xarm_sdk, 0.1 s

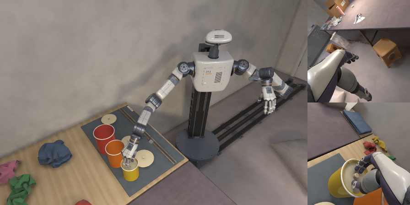R 679 -626 134, 6 -9 -99, 82 -56 10, 27, tips 15 26 124, 23 68 125, 6 68 125, -10 40 64, -22 40 57. L 440 250 342, 0 0 -100, -100 0 0, 96, tips 15 12 123, 21 -106 124, 4 -106 125, -13 -107 122, -28 -104 102. Base. Camera 1499 -494 1253, -78 2 -62, 4 100 -2
right.set_servo_cartesian([678.9, -626.1, 134.2, 174.4, 2.4, 55.4])
right.set_gripper_position(239)
right.move_thumb(15.1, 25.8, 124.5)
right.move_index(23.5, 68.0, 125.0)
right.move_middle(6.0, 67.7, 125.4)
right.move_ring(-9.8, 39.5, 64.3)
right.move_little(-22.0, 39.7, 56.9)
left.set_servo_cartesian([440.5, 250.4, 341.7, 180.0, 0.0, -90.0])
left.set_gripper_position(850)
left.move_thumb(15.0, 12.0, 123.1)
left.move_index(21.1, -105.7, 124.2)
left.move_middle(4.0, -106.2, 125.3)
left.move_ring(-12.6, -106.9, 121.5)
left.move_little(-28.2, -104.4, 102.2)
base.move(0.0, 0.0, 0.0)

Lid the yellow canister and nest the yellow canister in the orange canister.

right.set_servo_cartesian([668.6, -622.8, 154.2, 174.3, 1.9, 54.9])
right.move_thumb(15.2, 25.9, 124.7)
right.move_middle(6.0, 67.6, 125.5)
right.move_ring(-9.8, 39.5, 65.9)
right.move_little(-21.0, 39.7, 58.7)
left.set_servo_cartesian([440.5, 250.5, 341.8, 180.0, 0.0, -90.0])
